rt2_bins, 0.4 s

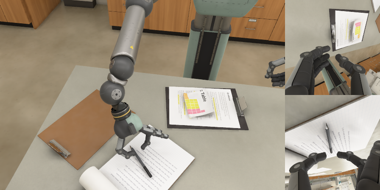R 811 -266 55, 31 41 -86, -67 73 10, 24, tips 0 -24 129, 23 103 129, 0 18 131, -23 103 129. L 465 192 158, -2 -48 -88, -3 -88 48, 15, tips 0 17 145, 23 -15 147, 0 -15 147, -23 -15 147. Camera 1222 -184 781, -68 -12 -73, -17 99 0

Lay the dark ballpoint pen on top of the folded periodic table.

0 127 128 128 128 128 128 216 128 129 127 128 127 128 128 125 127 128 127 128 128 128 128 128 128 128 226 128 128 128 128 128 128 128 128 128 128 128 128
